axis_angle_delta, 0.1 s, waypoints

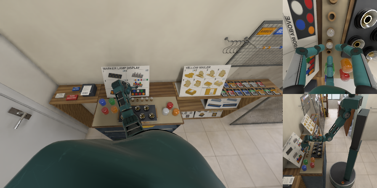R 458 345 93, 0 0 -100, -100 -5 0, 35, tips 0 -26 152, 22 13 153, -23 13 152. Base. Head 25 55. Camera 94 31 801, 51 25 -82, 43 -90 0

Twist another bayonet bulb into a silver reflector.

position: 0.1 0.0 -0.7; rotation: 0.21 0.04 -0.98 0.7; gripper: 3.5; thumb: 0.0 0.1 0.0; index: -0.1 0.0 -0.1; middle: 0.0 0.0 0.0
base: 0.0 0.0 0.0
head: -0.1 0.0
